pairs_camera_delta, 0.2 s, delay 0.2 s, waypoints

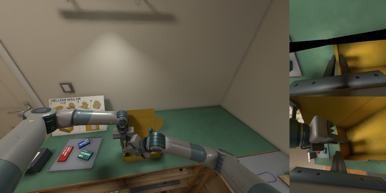R -120 328 589, -69 46 56, 64 75 18, 0. L -135 354 673, -2 89 45, 99 -4 12, 20. Base. Camera 683, 0 -85 -52

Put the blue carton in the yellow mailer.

R: position x=+16 y=-7 z=-32 rotation rx=+0.2 ry=+0.9 rz=-1.1 | L: position x=-13 y=-61 z=-36 rotation rx=+0.5 ry=+0.2 rz=-0.1 grip=+14 | base forward=+0 left=+0 turn_left=+0.0
